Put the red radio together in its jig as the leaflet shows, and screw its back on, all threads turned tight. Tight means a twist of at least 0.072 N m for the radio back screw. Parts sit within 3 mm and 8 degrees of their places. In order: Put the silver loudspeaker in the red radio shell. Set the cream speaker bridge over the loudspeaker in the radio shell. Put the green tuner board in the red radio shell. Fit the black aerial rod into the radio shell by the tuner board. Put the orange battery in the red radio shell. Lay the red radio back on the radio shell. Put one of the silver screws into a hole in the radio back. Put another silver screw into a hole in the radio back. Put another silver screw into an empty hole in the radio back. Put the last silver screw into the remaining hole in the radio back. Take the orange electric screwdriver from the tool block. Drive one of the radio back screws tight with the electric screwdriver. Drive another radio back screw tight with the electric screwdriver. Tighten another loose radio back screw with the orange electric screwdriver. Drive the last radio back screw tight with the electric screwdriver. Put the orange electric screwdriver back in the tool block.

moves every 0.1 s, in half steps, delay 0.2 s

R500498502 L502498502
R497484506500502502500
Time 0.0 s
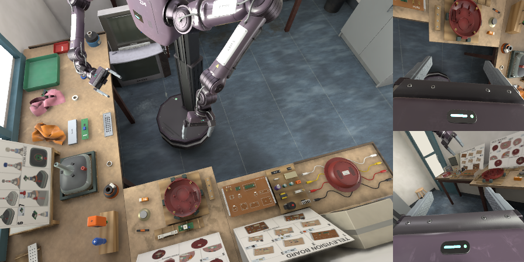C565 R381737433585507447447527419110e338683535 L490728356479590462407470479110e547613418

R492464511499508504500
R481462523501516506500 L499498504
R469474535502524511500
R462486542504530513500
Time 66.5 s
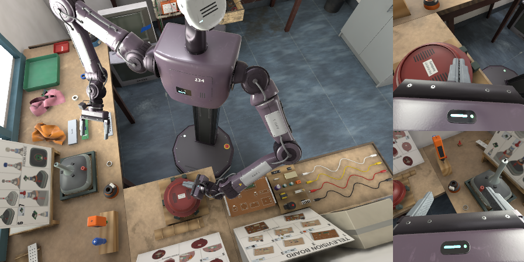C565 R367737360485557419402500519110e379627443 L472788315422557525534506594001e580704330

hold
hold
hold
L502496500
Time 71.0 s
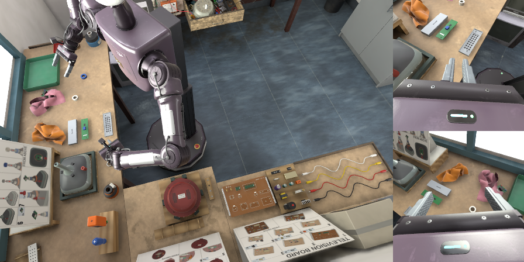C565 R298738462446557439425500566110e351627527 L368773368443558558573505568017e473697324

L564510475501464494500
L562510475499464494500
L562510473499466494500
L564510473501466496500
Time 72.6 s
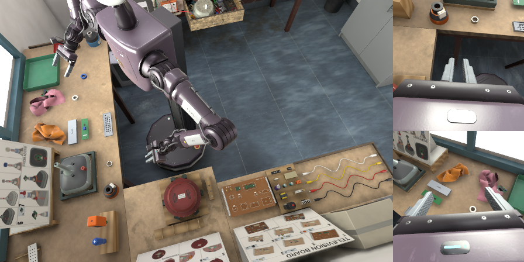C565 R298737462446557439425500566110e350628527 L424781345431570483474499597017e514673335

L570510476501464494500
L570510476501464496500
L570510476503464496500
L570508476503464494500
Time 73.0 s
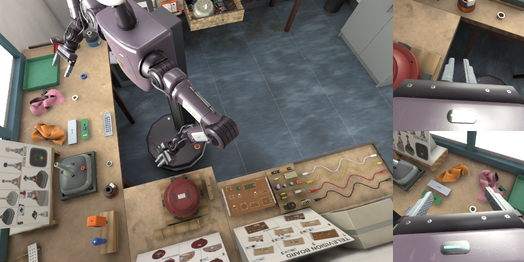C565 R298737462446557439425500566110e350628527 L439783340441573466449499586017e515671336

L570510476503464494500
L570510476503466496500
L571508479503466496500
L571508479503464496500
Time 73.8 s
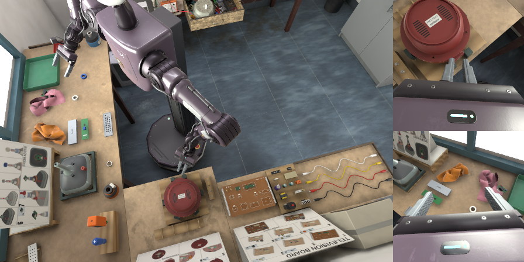C565 R298737462446557439425500566110e350628527 L470787329470578446412499548017e516669336

L571508481505464497500
L571510481504464499500
L570510483506466499500
L570508483507466497500
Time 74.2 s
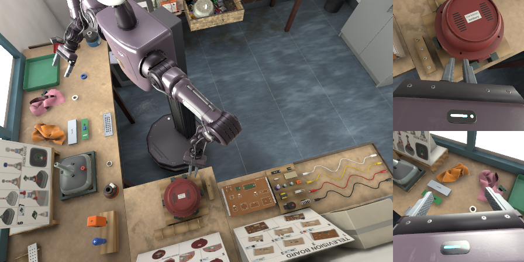C565 R298737462446557439425500566110e350628527 L485789325486581443402499522017e517666337

L570512483505464497500
L564518486504466499500
L540532491504480499500
L517542497502492498500
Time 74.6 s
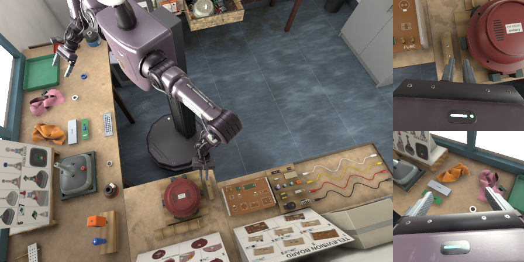C565 R298737462446557439425500566110e350628527 L500792321502583444400500495017e517662337

L502530500500498500500
L500510502
hold
L502498502
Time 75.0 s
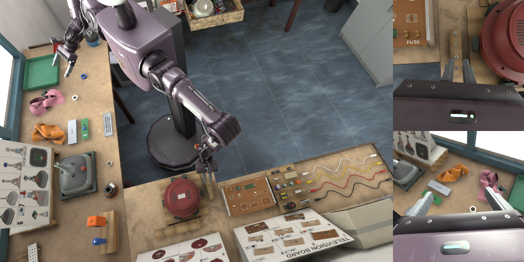C565 R299737462446557439425500566110e350628527 L504799320506584446401500489017e516667336

L502500502
L502514502
L503526505
L503528505
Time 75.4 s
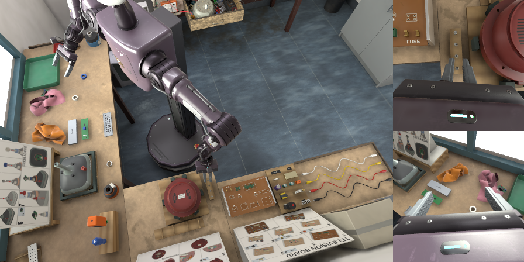C565 R298737462446557439425500566110e350628527 L504799320506584446401500489017e516667336

L503524505
L502514502
L500504502
L500500502
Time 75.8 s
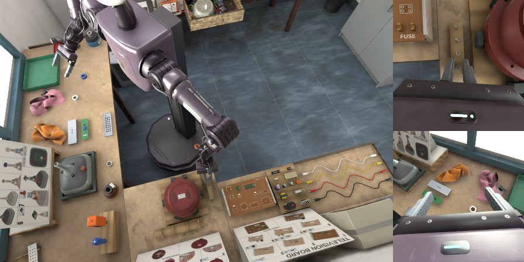C565 R299737462446557439425500566110e350628527 L504805321506584446401500489017e516673337

L500500502500500500483
hold
L502498500
hold
hold
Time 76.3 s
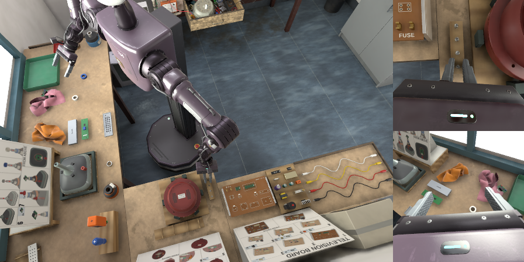C565 R298737462446557439425500566110e350628527 L504805321506584446401500489017e516674337

hold
L500496502
L500476500
L501454496500498500500
L495452483500486500500
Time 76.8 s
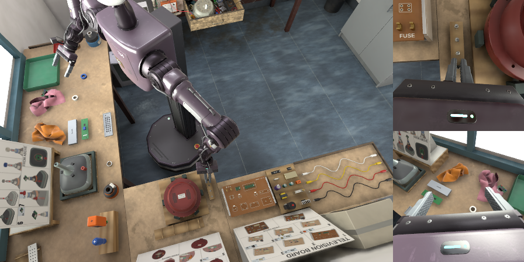C565 R298737462446557439425500566110e350628527 L504805321506584446401500489008e516674337

L488464465500474500500
L484476456500468500500
L485482452500468500500
L487482453500468500500
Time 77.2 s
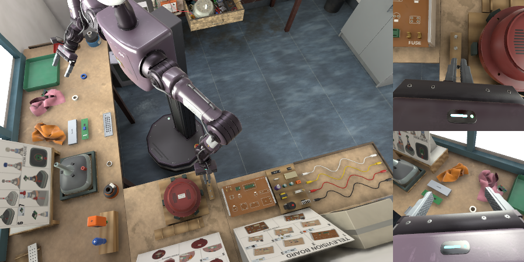C565 R299737462446557439425500566110e350628527 L503796317512584447402500479008e516664336

L487482453500466500500
L486482455500466500500
L486482457500466500500
L486482457500466498500
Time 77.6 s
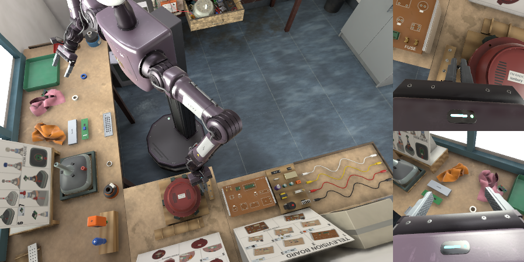C565 R298737462446557439425500566110e350628527 L499792306524584451410500455008e516661336

L486482457502466498500
L486482457502466500500
L486484457500466500500
L486490457500466498500
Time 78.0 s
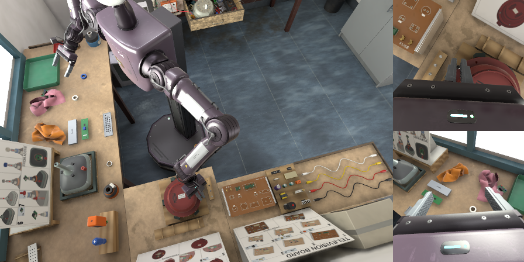C565 R298737462446557439425500566110e350628527 L495789295536584459425500434008e514666334

L487498463500470498500e465542479
L492518480500482500500
L497534493
L502526502
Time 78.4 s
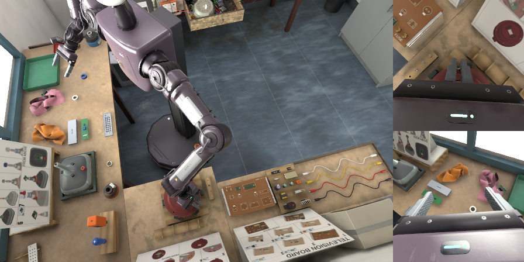C565 R298737462446557439425500566110e351627527 L492787286545584470443500418008e509675331

L502508502
hold
hold
hold
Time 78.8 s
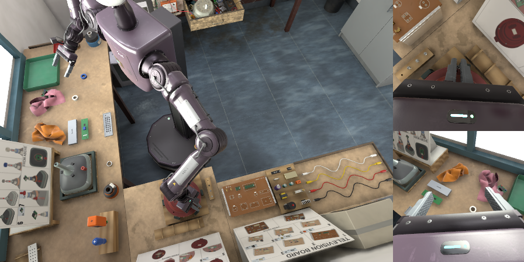C565 R299737462446557439425500566110e351627527 L492792285546584470446500416008e506678330

hold
hold
L499498504
hold
hold
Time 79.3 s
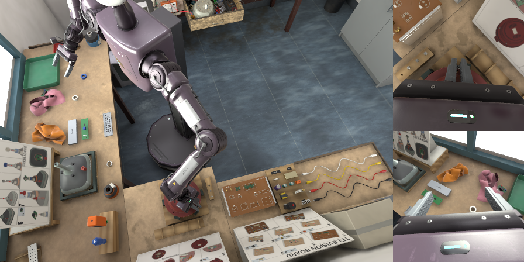C565 R298737462446557439425500566110e351627527 L491792285546584470445500416008e506678330

hold
L495508507
L490516510
L492520509
L497516504
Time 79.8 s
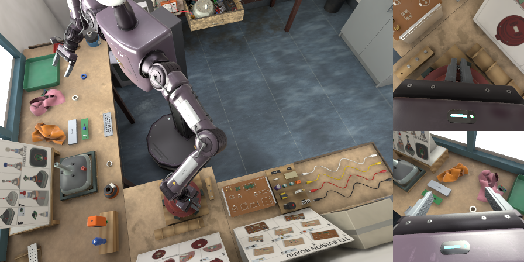C565 R299737462446557439425500566110e351627527 L490793286545584471445500416008e506679330

L500508502
hold
hold
hold
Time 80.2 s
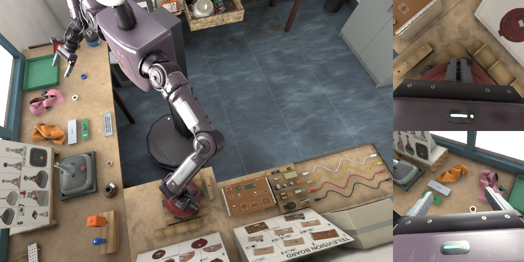C565 R298737462446557439425500566110e351627527 L490796286546584471445500416008e504682329

hold
L500500500500500500510
L502500500500500500507
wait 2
L500498502
hold
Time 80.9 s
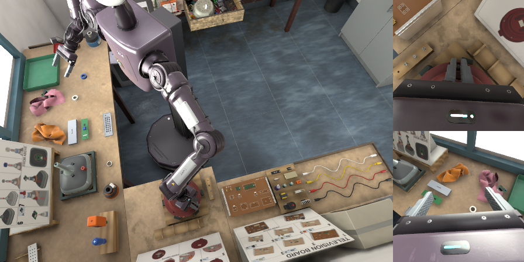C565 R298737462446557439425500566110e351627527 L490796286546584471445500416016e504682329

L500488502
L502468500
L508462514503500505500
L517472538508500512503
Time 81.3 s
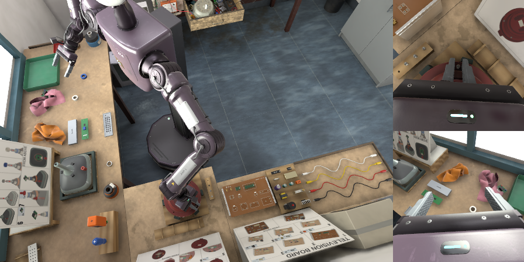C565 R298737462446557439425500566110e351627527 L489795287546584471445500416015e504681329

L532490557513500519500
L538506568516500523500
L539516574518500526500
L539518576517500528500
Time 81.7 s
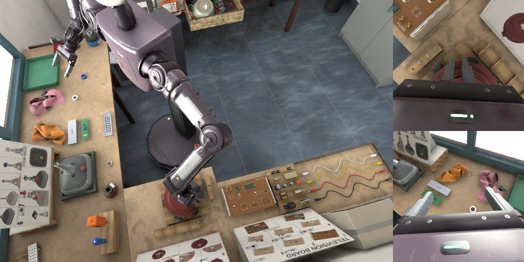C565 R298737462446557439425500566110e351627527 L493790293539589475445500416015e511671332

L537520574515500527500
L536524570516500525500
L527532552513500519500
L514538525
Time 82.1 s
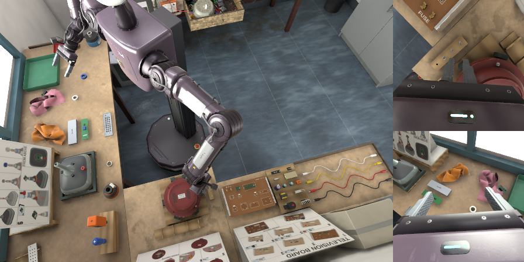C565 R299737462446557439425500566110e351628527 L501794309520597487445500416018e517659337

L503534507502500502500
hold
hold
L499498504
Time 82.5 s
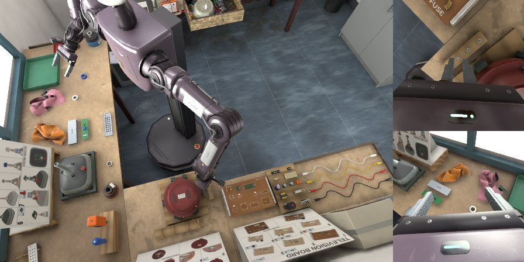C565 R299737462446557439425500566110e351628527 L505801316512599493445500416018e517661337

hold
L502504502
L502516502
L502522502
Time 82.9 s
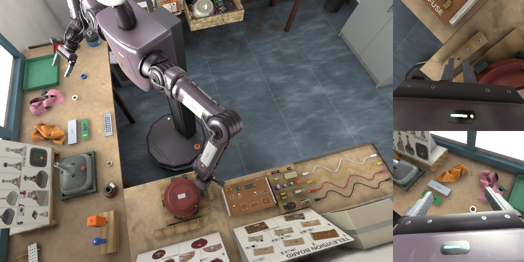C565 R298737462446557439425500566110e351628527 L505802316512599492445500416018e517661337

L502520502
L500514502
hold
hold
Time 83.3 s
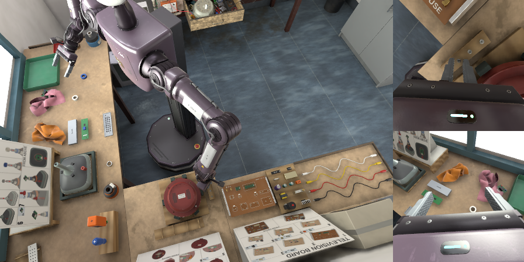C565 R298737462446557439425500566110e350628527 L505806316512599493445500416018e516665336

L500498502500500500482
hold
hold
hold
hold
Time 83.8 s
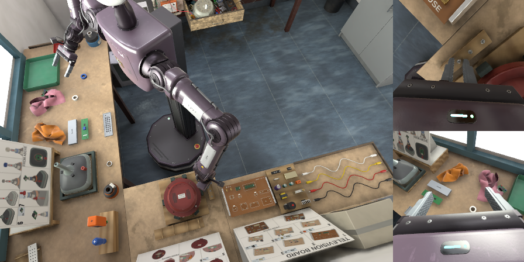C565 R299737462446557439425500566110e351628527 L505806316512599493445500416018e515666336

hold
L502496500
L502472500
L498442502
L480424500
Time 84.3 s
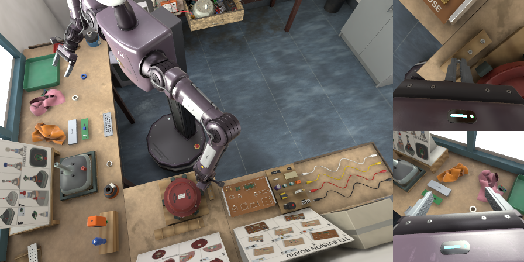C565 R299737462446557439425500566110e351628527 L505806316512599493445500416008e516665336

L456420498
L427438497
L405460494
L396472491
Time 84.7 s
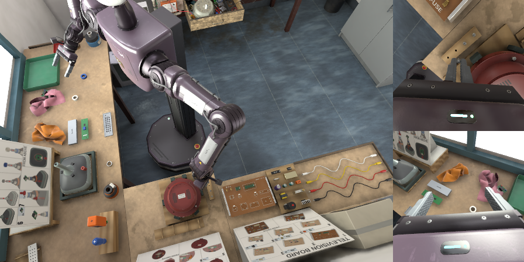C565 R299737462446557439425500566110e351628527 L500791316512599492445500416008e518654339

L396474491
L398472493
L398472493
L396476493
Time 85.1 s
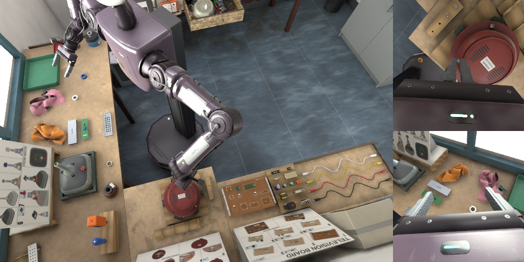C565 R298737462446557439425500566110e350628527 L478784314512599493445500416008e517659337

L404486492
L432520495e456558475
L464556499e463548483
L488566500e473538491
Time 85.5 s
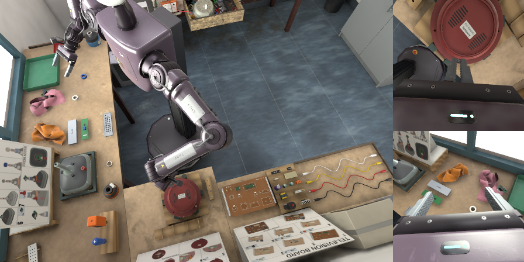C565 R298737462446557439425500566110e351627527 L456779312512599493445500416008e509673331

L500556502e483524495
L504532501e492514499
hold
hold
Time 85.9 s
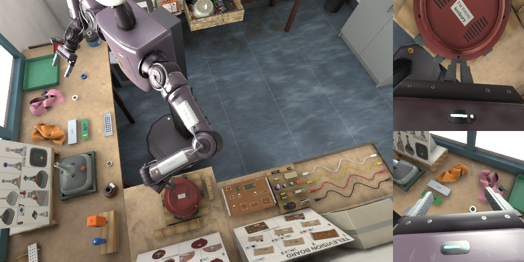C565 R298737462446557439425500566110e351627527 L450792312512599493445501416008e503681328

L500498502
L500500502
L502508502
L501516504
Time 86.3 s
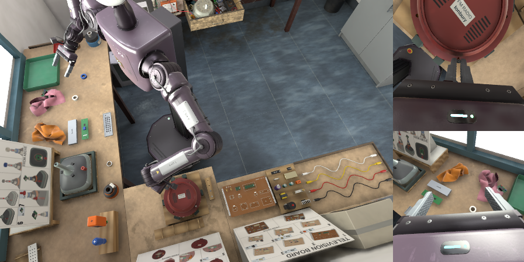C565 R298737462446557439425500566110e351627527 L451793312512599493445500416008e502682328

L501518504
L502516502
hold
L500502502
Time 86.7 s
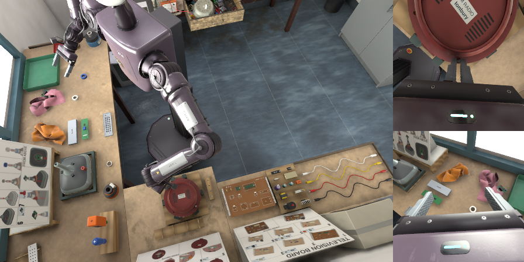C565 R298737462446557439425500566110e351627527 L450796312512599493445500416008e502683328

hold
hold
L502498500500500500510
L502498500500500500507
hold
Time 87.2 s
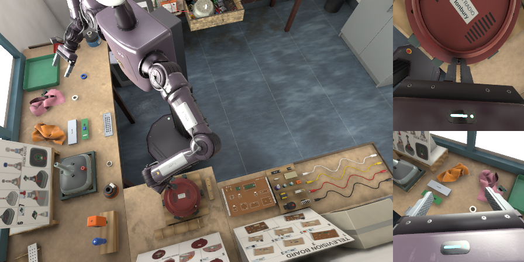C565 R298737462446557439425500566110e351627527 L450797312512599493445501416008e501684328

hold
L500496500
L500476500
L504454501
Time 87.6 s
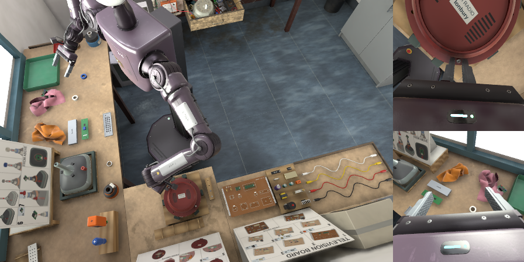C565 R298737462446557439425500566110e351627527 L450797312512599493445501416015e501684328

L514434503500504500500
L528428501500508500500
L558454497498518500503
L585486494498526500500
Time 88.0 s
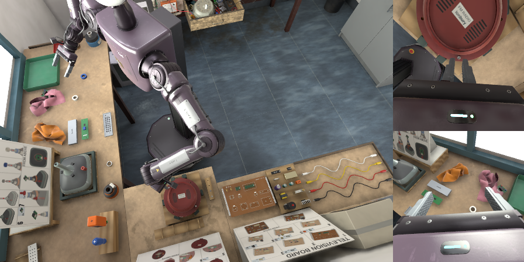C565 R298737462446557439425500566110e351627527 L452786312512599492444500417015e504679329

L599502492500530498500
L599506492500530500500
L597508492498530500500
L599508494498530500500
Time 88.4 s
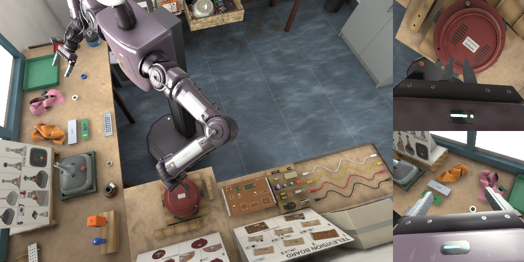C565 R299737462446557439425500566110e351627527 L470783310511599489429500430018e514665334

L599506494498530500500
L599506494498530500500
L595512493498530500500
L587524494498528500500
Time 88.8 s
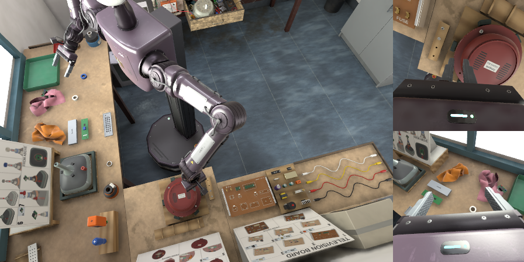C565 R298737462446557439425500566110e351627527 L492784309509599486415500448018e519653340

L558546497498518500500
L529564499500508500500
L510564502
L502552502
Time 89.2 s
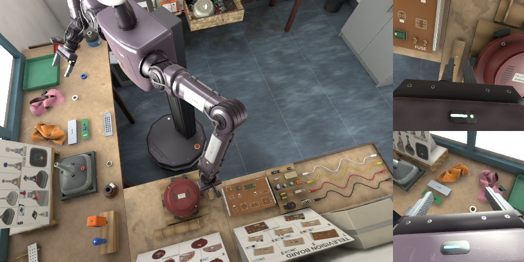C565 R299737462446557439425500566110e350628527 L507792307506598484407500463018e518651340

L500528502
L500506502498500500500
hold
hold
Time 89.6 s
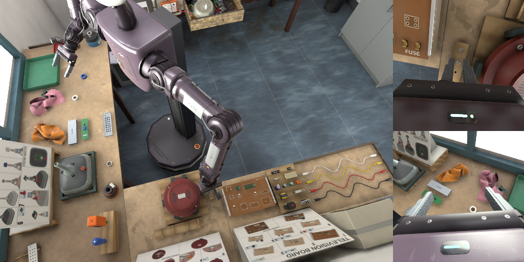C565 R298737461446557439425500566110e351628527 L508802307506599484407500463018e517661337

L500510502
L500520502
L499522504
L502518502
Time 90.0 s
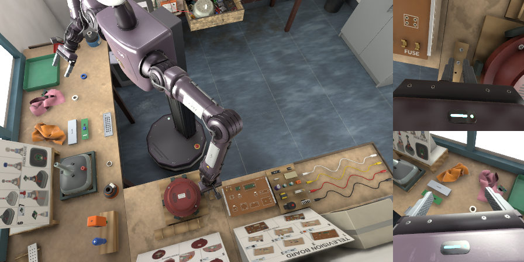C565 R298737462446557439425500566110e351628527 L508803308506598484407500464018e517661337

L502510502
L500502502
hold
L500498502500500500482
